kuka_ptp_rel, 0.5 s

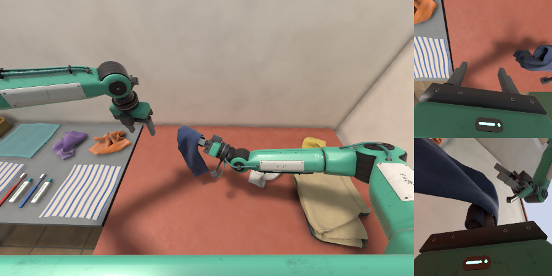R joints 65 34 -102 104 -98 -32 25, 564 61 1102, 40 89 20, -71 17 69, 4. L joints 105 51 -107 114 92 -77 51, 551 232 1145, 10 -2 -99, -19 -98 0, 69. Torso joints 782. Base. Head 0 48. Camera 135 1 1571, 67 0 -75, 0 -100 0

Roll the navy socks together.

R: GRIP(0.0)
